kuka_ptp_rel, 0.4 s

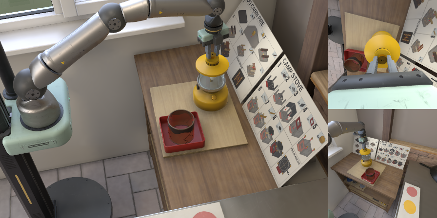R joints -9 54 -10 47 8 79 77, 728 61 1070, 1 0 -100, 97 26 1, 26. Torso joints 579. Base. Camera 329 -1199 2209, 10 66 -74, 98 -20 -5

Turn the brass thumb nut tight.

PTP_REL {A1 -3.35, A2 0.50, A3 -8.49, A4 0.36, A5 6.86, A6 0.61, A7 44.91}
GRIP(16.3)
